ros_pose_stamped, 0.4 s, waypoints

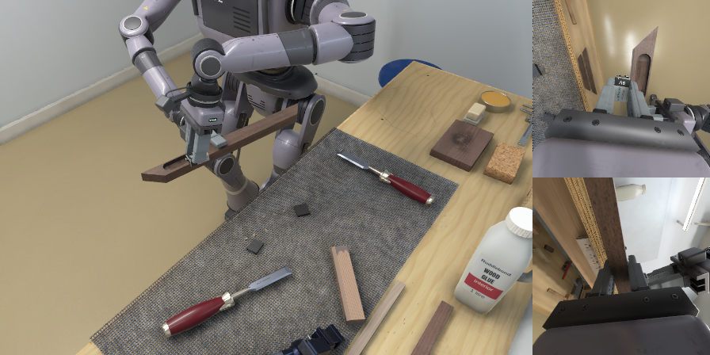R 462 258 47, 22 97 0, -4 1 100, 27. L 551 281 107, 25 -8 -96, -31 -95 0, 25. Camera 958 821 677, -55 -46 -70, -64 77 -1
right_pose: {position: {x: 0.4620, y: 0.2584, z: 0.0474}, orientation: {x: 0.065, y: 0.703, z: 0.702, w: 0.093}}
right_gripper: {position: 0.0271}
left_pose: {position: {x: 0.5506, y: 0.2807, z: 0.1069}, orientation: {x: 0.979, y: -0.156, z: 0.131, w: 0.020}}
left_gripper: {position: 0.0249}

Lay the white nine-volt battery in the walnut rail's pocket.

right_pose: {position: {x: 0.4617, y: 0.2582, z: 0.0478}, orientation: {x: 0.066, y: 0.703, z: 0.702, w: 0.092}}
right_gripper: {position: 0.0003}
left_pose: {position: {x: 0.5549, y: 0.2332, z: 0.1028}, orientation: {x: 0.985, y: -0.105, z: 0.133, w: 0.014}}
left_gripper: {position: 0.0004}
